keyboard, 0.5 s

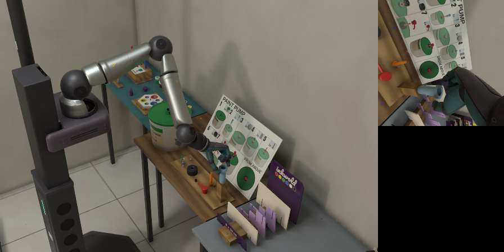R 132 1254 1484, 39 85 -35, 66 0 75, 31, tips 14 15 124, 15 79 125, 6 44 75, -10 40 67, -22 39 59. Base. Camera 1439, 0 58 82, 100 0 0

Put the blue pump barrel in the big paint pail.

> x11 thumb 0 8 0 index 0 -9 0
